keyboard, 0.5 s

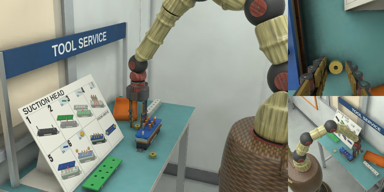R -15 581 1248, 1 100 0, -94 1 34, 38. Base. Camera 605, 1 34 94, 100 -3 0

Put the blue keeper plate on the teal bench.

> d1 r50
